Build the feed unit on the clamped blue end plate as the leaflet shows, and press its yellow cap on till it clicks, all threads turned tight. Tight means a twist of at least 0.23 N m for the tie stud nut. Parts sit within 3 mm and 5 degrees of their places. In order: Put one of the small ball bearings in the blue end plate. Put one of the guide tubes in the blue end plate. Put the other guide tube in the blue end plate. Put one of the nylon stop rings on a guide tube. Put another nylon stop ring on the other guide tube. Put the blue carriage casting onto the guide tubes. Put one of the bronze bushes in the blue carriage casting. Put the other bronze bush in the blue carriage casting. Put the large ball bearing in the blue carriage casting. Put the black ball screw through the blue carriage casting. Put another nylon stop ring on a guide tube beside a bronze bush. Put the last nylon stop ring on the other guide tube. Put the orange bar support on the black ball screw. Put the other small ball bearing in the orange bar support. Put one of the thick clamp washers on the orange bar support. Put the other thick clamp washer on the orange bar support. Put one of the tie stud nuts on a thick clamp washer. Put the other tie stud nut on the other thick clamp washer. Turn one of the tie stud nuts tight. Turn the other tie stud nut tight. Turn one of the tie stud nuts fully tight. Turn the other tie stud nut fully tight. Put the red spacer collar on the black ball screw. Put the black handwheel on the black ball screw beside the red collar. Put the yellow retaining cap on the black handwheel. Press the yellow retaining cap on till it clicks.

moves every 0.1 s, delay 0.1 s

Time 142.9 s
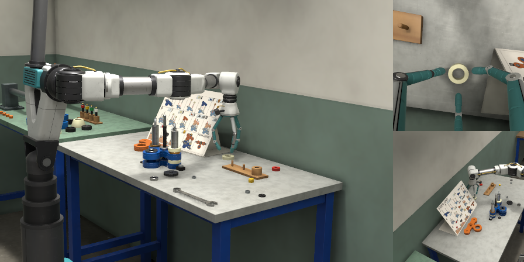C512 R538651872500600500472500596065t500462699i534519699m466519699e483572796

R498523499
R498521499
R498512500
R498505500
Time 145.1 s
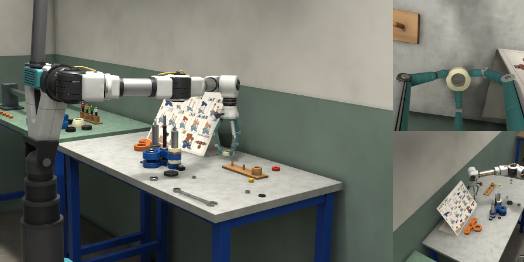C512 R537652872500600500472500596046t500471699i525515699m475515699e483574796

R459450494500502500500e509475469
R448453493500503500500
R443455493500504500500
R441456492
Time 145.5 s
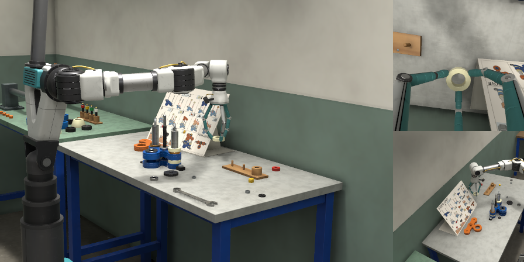C512 R524636870501600501474500597046t500471699i525515699m475515699e486565786

R441456492499503501500
R441456493499503501500e500478483
R441456493500504501500e499476486
R441456493500504501500
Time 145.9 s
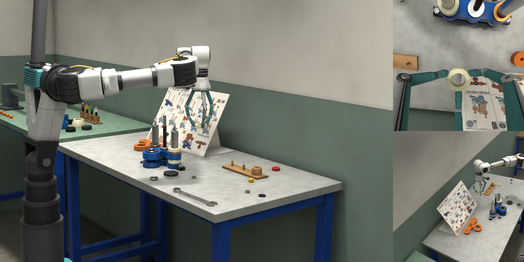C512 R505622867501600501477500597046t500471699i525515699m475515699e487558777

R441456492500504501500
R442456493
R442456493499503501500
R443460493499503501500e494476500
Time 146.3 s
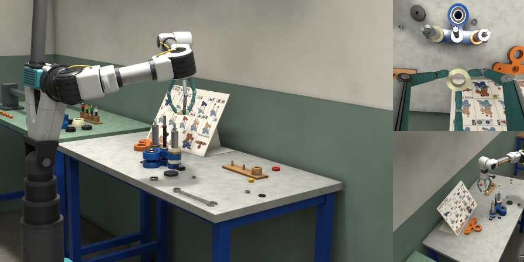C512 R486607865501600501482499598046t500471699i525515699m475515699e486550774

R444466493499503501500e494478500
R447484494500503501500i486493496e496485499
R451508494500503501500
R461531496
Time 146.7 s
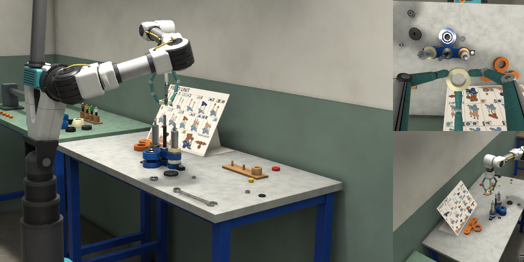C512 R470598862501600501485500599046t500471699i525515699m475515699e484542774

R475548497
R488549499
R496540499
R498525500
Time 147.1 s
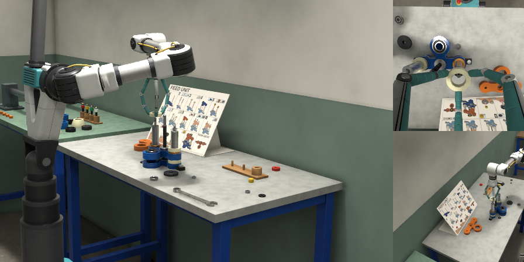C512 R460613861500600500487500599046t500471699i525515699m475515699e486547774

hold
hold
R499500500
hold
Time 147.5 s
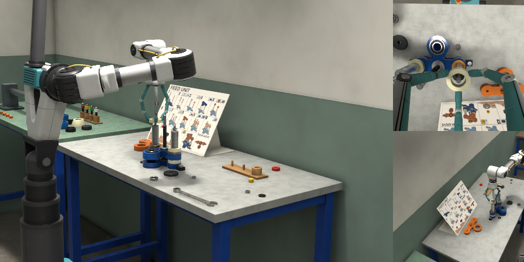C512 R460618861500600500486500599046t500471699i525515699m475515699e487551774

R499499500
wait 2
R498504500
R497509500
R497514500e501506500
R498517501e502508498
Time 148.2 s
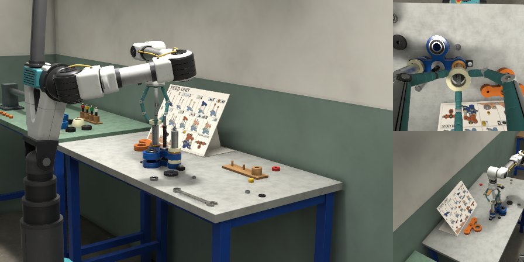C512 R460620861500600500486500599046t500471699i525515699m475515699e487552774

R498525501e502512500
R498534500e503518499
R498541500
R499542500
